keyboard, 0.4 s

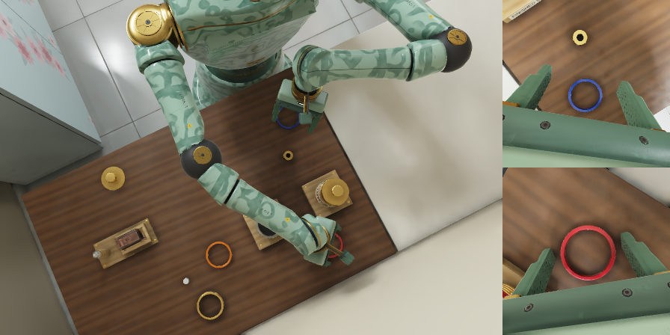R 217 1107 -56, 44 89 -16, -32 -1 -95, 86. L 109 1016 259, -12 93 -35, -95 0 32, 86. Base. Camera 1924, 0 99 14, 100 0 0

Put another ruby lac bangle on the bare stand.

R> r3 x31
